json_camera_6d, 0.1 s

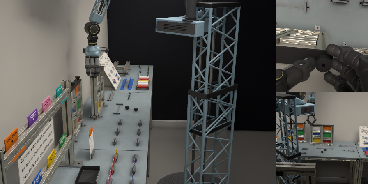R -289 -132 2256, 0 96 28, -1 28 -96, 25, tips 0 -22 176, 30 16 177, 0 26 179, -30 16 177. Base. Camera 1621, 1 -96 -28
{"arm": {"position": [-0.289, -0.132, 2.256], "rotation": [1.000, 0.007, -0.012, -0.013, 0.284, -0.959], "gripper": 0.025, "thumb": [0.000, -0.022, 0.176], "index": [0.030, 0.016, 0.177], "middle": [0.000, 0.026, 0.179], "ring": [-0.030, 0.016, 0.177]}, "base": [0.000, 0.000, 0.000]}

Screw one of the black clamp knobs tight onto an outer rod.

{"arm": {"position": [-0.288, -0.132, 2.256], "rotation": [0.901, 0.127, -0.416, -0.435, 0.259, -0.863], "gripper": 0.010, "thumb": [0.000, -0.015, 0.173], "index": [0.030, 0.016, 0.177], "middle": [0.000, 0.015, 0.177], "ring": [-0.030, 0.016, 0.177]}, "base": [0.000, 0.000, 0.000]}
